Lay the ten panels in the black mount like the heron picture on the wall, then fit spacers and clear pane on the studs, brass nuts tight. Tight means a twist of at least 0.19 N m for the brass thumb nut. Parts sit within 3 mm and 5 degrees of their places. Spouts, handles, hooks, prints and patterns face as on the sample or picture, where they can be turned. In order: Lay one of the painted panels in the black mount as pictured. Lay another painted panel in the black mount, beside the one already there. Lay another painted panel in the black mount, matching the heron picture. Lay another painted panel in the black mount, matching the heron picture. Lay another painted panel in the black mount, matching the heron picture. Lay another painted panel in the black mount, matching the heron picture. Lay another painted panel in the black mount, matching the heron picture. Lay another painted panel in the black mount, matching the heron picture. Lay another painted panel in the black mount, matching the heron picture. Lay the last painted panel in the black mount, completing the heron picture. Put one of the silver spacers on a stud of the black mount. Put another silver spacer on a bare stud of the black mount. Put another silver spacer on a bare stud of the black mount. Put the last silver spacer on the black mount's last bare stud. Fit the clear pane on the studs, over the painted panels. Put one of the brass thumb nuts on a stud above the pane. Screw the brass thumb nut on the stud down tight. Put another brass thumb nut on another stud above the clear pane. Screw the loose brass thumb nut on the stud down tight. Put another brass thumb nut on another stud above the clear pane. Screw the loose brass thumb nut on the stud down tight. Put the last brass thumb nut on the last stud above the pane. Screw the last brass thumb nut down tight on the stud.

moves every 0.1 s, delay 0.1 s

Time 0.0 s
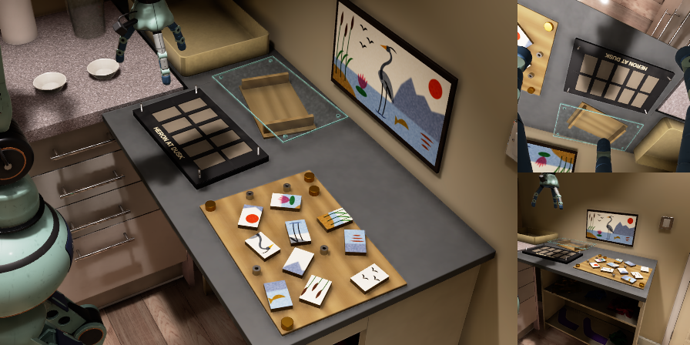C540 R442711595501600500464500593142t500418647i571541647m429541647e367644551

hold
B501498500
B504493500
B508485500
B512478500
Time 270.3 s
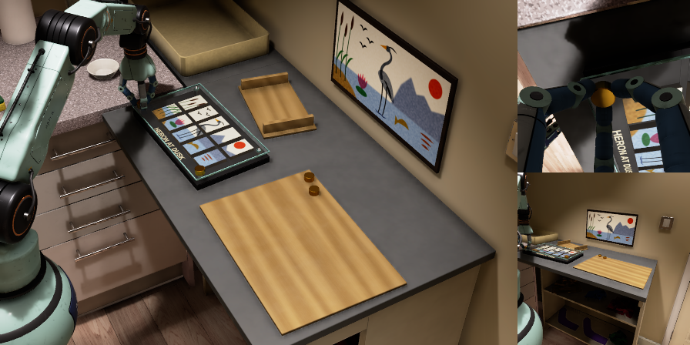C540 R420782659500600500598500478019t500482646i515508646m486509646e400690580

R500500500500505500500
R500499500500504500500
R500499500500503500500
R500500500500503500500
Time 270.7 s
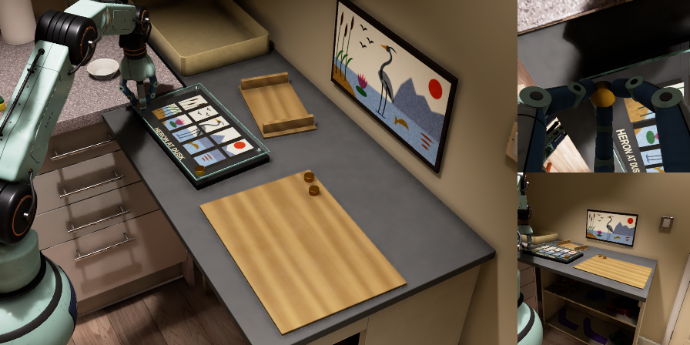C540 R419782659501600500596499471019t500482646i515508646m486509646e400690580

R500499500500503500500
R500499500500503500500
R500500500500505500500
R500499500500507500500
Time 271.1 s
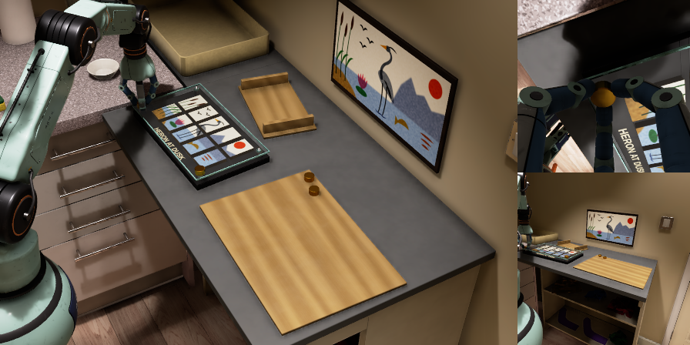C540 R419782659500600499594499467019t500482646i515508646m486509646e400690580

R500499500500506500500
R500500500500504500500i478494488m517485488
R500499500500503500500
hold
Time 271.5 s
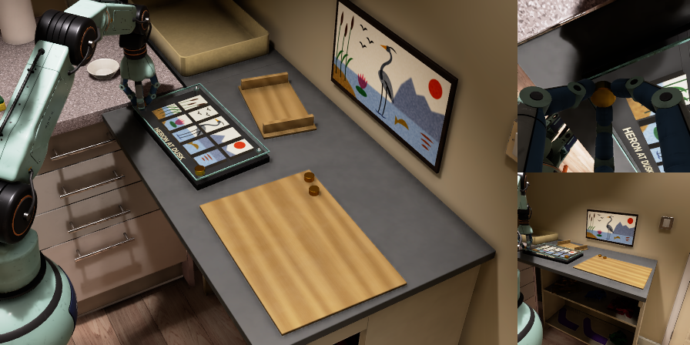C540 R419782659500600500592500461019t500482646i515508646m486509646e400690580

R500500500500503500500
R500499500500503500500
hold
hold
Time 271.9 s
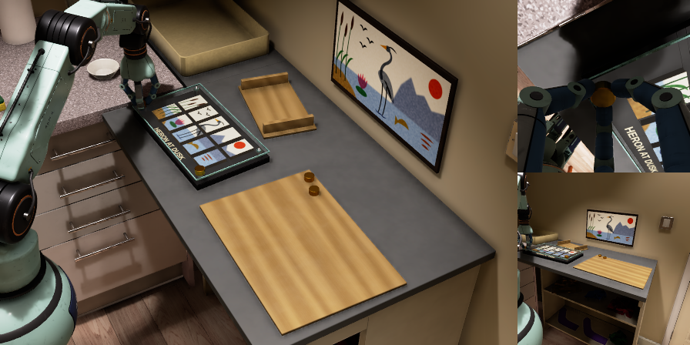C540 R419782659500600499591500458019t500482646i515508646m486509646e400690580

hold
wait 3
R500499500500504500500
R500499500500506500500
R500499500500507500500
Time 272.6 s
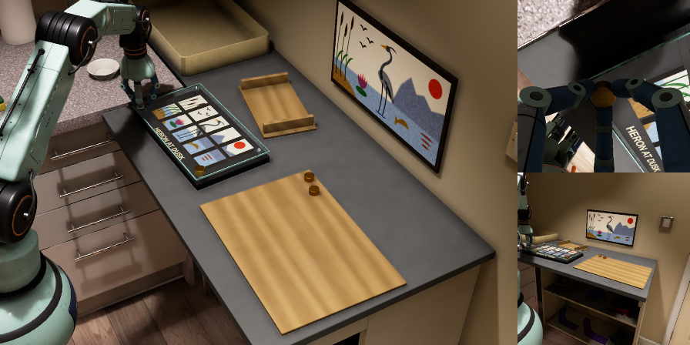C540 R419782659500600499589500455019t500482646i515508646m486509646e400690580

R500499500500507500500
R500499500500506500500
R500499500500504500500
R499499500500503500500m516483487
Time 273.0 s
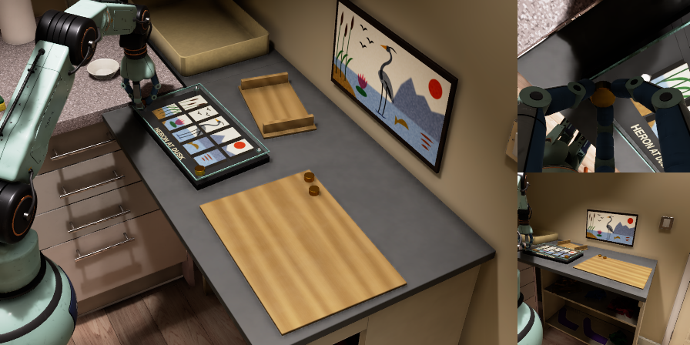C540 R420782659500600499585500447019t500482646i515508646m486510646e400690580

hold
R500499500500503500500
R500499500500503500500
R499499500500504500500
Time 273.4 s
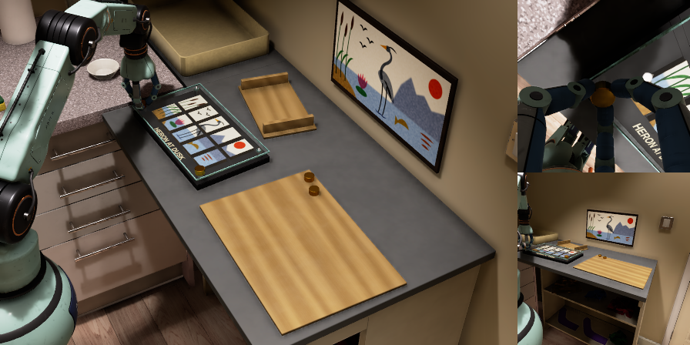C540 R420782659500600499583500445019t500482646i515508646m486510646e400690580

R499499500500506500500
Ri482491489m515482487
R499499500500502500500
hold
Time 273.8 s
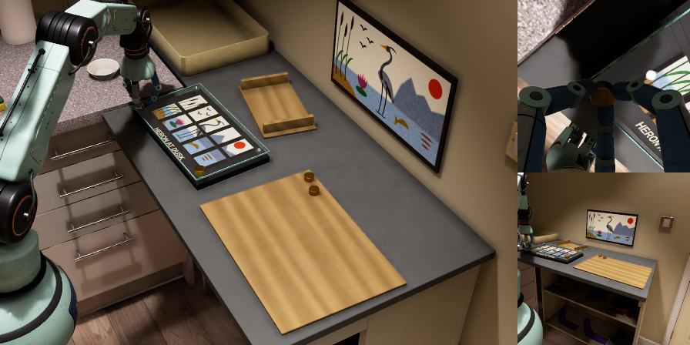C540 R420782659500600499580500440018t500481646i513510645m487510645e400690580

hold
Rt500507497i491495496m509491495
Rt500501500i499500500m500500501
Rt500498500i502501500m498501500
Rt500496500i503502500m496501500
Rt500494500i505503500m493501500
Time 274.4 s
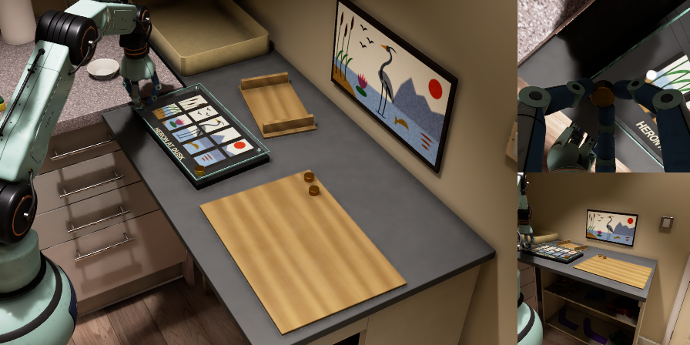C540 R419782659500600500580500440023t500480646i515511646m485512646e400690580

R500500500500499500500i507502500m492501500
R500500500500496500500m495501500
R501500500500491500500
R500500500500481500500
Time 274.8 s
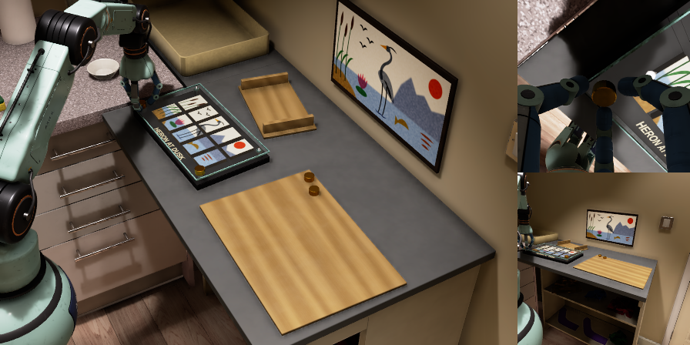C540 R419782659500600500583500444035t500474646i522513646m478513646e400690580

R500500500500474500500
R500499500500480500500
R500499500500489500500
R500500500500495500500
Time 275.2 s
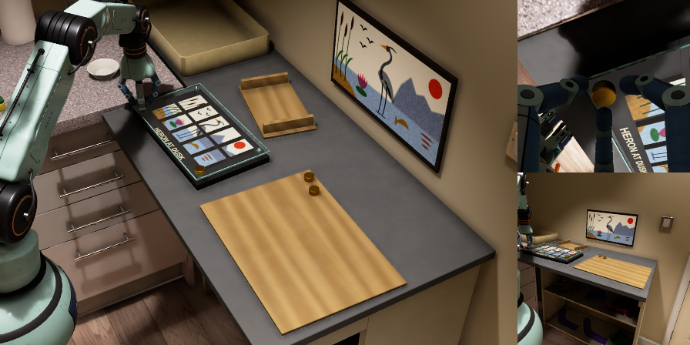C540 R419782659500600499595500469036t500474646i522514646m478513646e400690580

hold
hold
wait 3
R500501500
hold
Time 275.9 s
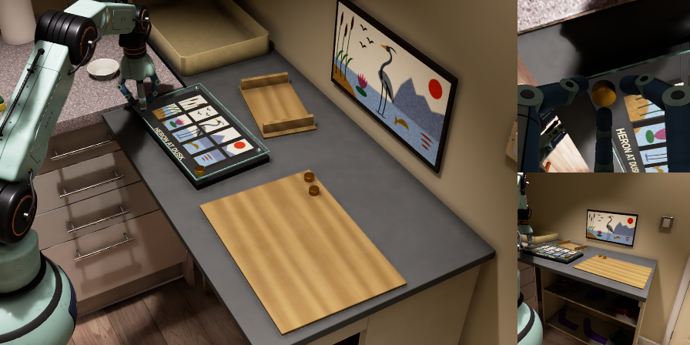C540 R419782659500600499596500473036t500474646i522514646m478513646e400690580

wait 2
Rt500504500i497498500m503498500
hold
Rt500504500m503498500
R500500500500501500500t500504500i497498500m503498500
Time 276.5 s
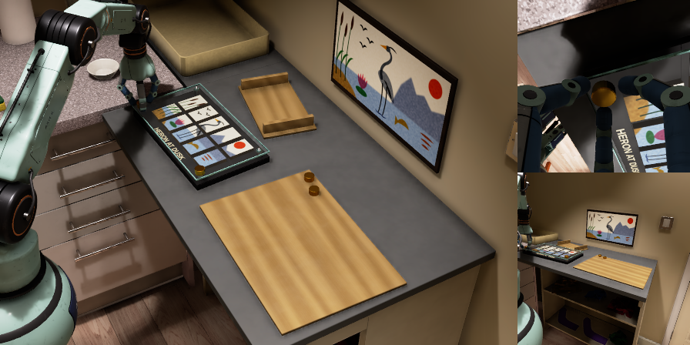C540 R419782659500600499596500473030t500478646i520512646m480512646e400690580

R500500500500502500500t500504500m503498500
R500500500500503500500t500504500i497498500m503498500
R500500500500505500500t500504500i497498500m503498500
R501500500500506500500t500499500m504498500
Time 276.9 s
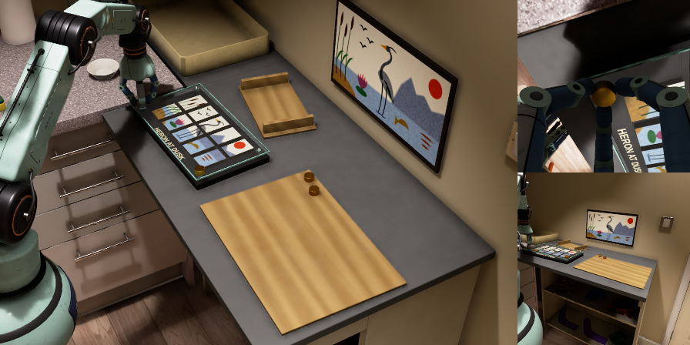C540 R419782659500600499595500470024t500481646i518511646m483510646e400690580

R501500500500507500500i499499500m499500500
R501500500500507500500t500507497i493496497m507496496
R500500500500507500500t500514495i488493494m513492493
R500500500500507500500t500514494i487493493m514491492
